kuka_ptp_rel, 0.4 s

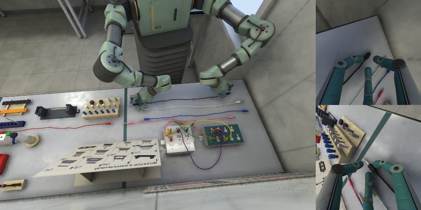R joints 93 20 -130 112 126 -120 51, 381 -268 27, -10 -70 -71, 9 70 -71, 28, tips 0 -22 146, 19 11 146, -19 11 147. L joints 90 25 -122 105 118 -130 34, 466 284 44, 8 70 -71, 8 70 71, 27, tips 0 22 146, 19 -11 147, -19 -11 146. Torso joints 350. Base. Camera 802 -242 777, -44 12 -89, 28 96 0

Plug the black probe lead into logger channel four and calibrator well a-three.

R: PTP_REL {A1 -0.50, A2 -0.52, A3 -0.62, A4 1.38, A5 -0.55, A6 0.82, A7 1.69}
R: GRIP(28.1)
L: PTP_REL {A1 -2.41, A2 1.29, A3 0.48, A4 -6.10, A5 -0.56, A6 1.85, A7 -1.60}
L: GRIP(28.0)
